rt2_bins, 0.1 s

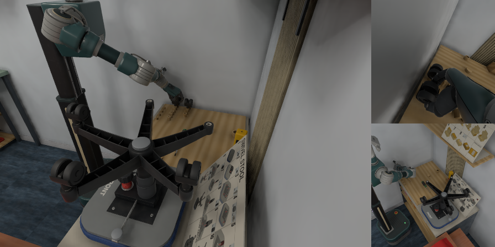R 454 231 792, 5 27 -96, 98 -18 0, 40, tips 15 19 124, 24 74 125, 6 74 125, -10 40 59, -21 40 54. Base. Camera 592 -955 1429, -5 82 -57, 100 7 2

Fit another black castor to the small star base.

0 129 126 141 128 128 128 188 128 128 128 128 128 128 128 128 128 128 128 128 128 128 128 128 128 128
